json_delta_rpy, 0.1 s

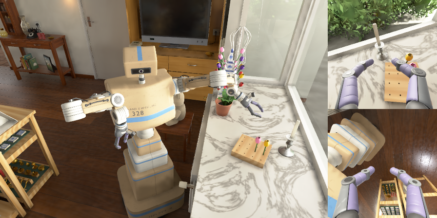R 245 -207 237, -15 -5 -99, 62 -78 -5, 36, tips 0 -27 146, 0 26 147. L 369 679 273, 66 55 -51, 59 -80 -10, 42, tips 0 30 146, 0 -29 146. Base. Camera 1205 -324 1110, -77 30 -56, 38 92 -2

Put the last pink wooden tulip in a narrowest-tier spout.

{"right": {"grip": 0.28}, "left": {"position": {"x": 13.9, "y": -15.8, "z": -10.8}, "rotation": {"roll": -1.3, "pitch": 0.0, "yaw": -1.8}}}
